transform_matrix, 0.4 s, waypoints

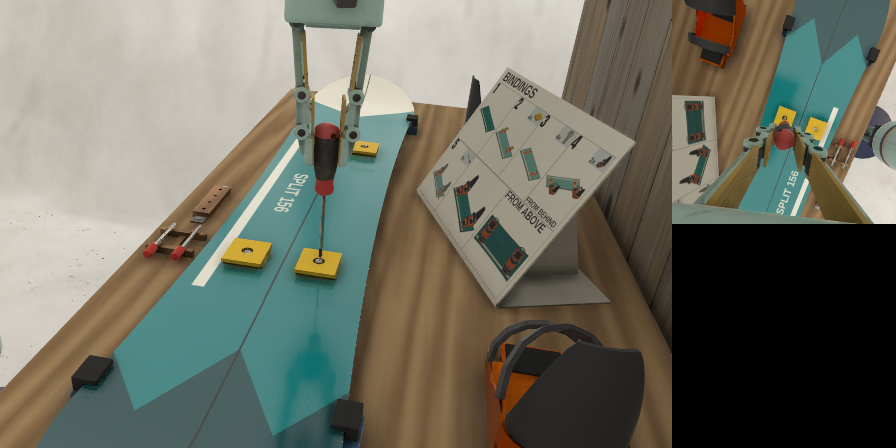R 26 -725 194, -3 -2 -100, -18 98 -1, 32. Base. Camera -764 -834 483, 88 10 -46, 14 -99 7
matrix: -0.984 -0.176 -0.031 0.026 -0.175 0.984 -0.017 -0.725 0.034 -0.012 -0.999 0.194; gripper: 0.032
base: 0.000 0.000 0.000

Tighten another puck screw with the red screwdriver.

matrix: -0.686 -0.727 -0.016 0.025 -0.727 0.686 -0.032 -0.722 0.035 -0.011 -0.999 0.194; gripper: 0.023
base: 0.000 0.001 0.000
